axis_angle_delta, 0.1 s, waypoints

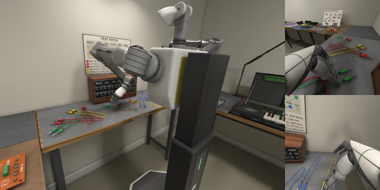R 504 -380 335, 12 23 -97, 88 -47 0, 73, tips 9 -10 133, 17 112 134, 7 47 80, -11 43 72. L 518 137 57, 39 36 -85, 68 -73 0, 5, tips 17 -36 122, 18 -66 124, 7 -47 80, -11 -43 71. Base. Camera -349 582 451, 71 -63 -32, -65 -76 6

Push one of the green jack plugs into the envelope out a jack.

right position: 0.0 0.1 0.1; rotation: -0.35 0.29 0.89 0.6; gripper: 7.4; thumb: 0.0 0.0 0.0; index: 0.1 0.0 0.0; middle: 0.0 0.0 0.0; ring: 0.0 0.0 0.0
left position: 1.3 1.5 -1.0; rotation: 0.05 0.02 -1.00 0.2; gripper: 0.4; thumb: 0.0 0.0 0.0; index: 0.0 0.1 0.0; middle: 0.0 0.0 0.0; ring: 0.0 0.0 -0.1
base: 0.0 0.0 0.0
